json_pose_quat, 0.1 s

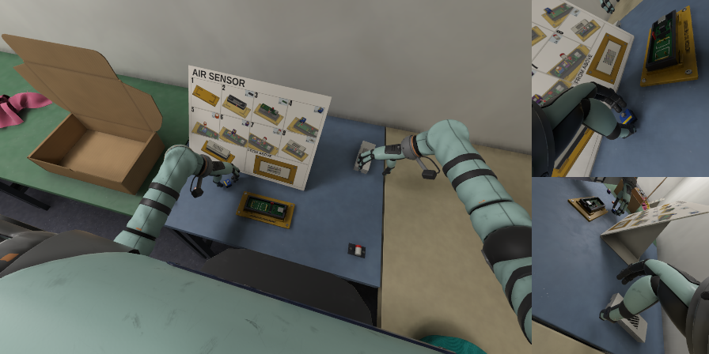R 520 -193 77, 0 0 -100, 12 99 0, 59, tips 13 4 105, 20 76 106, 5 76 105. L 383 243 18, 0 0 -100, -72 69 0, 32, tips 13 -17 104, 20 -62 105, 6 -62 105. Base. Head 16 59. Camera 61 19 682, 49 14 -86, 28 -96 0
{"right": {"position": [0.520, -0.193, 0.077], "rotation": [0.001, 0.060, 0.998, 0.000], "gripper": 0.059, "thumb": [0.013, 0.004, 0.105], "index": [0.020, 0.076, 0.106], "middle": [0.005, 0.076, 0.105]}, "left": {"position": [0.383, 0.243, 0.018], "rotation": [0.000, -0.392, 0.920, 0.000], "gripper": 0.032, "thumb": [0.013, -0.017, 0.104], "index": [0.020, -0.062, 0.105], "middle": [0.006, -0.062, 0.105]}, "base": [0.000, 0.000, 0.000], "head": [0.279, 1.033]}

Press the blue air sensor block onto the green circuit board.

{"right": {"position": [0.521, -0.193, 0.077], "rotation": [0.001, 0.060, 0.998, -0.001], "thumb": [0.013, 0.003, 0.105]}, "left": {"gripper": 0.022, "thumb": [0.013, -0.023, 0.104], "index": [0.020, -0.059, 0.105], "middle": [0.006, -0.057, 0.105]}, "head": [0.278, 1.032]}
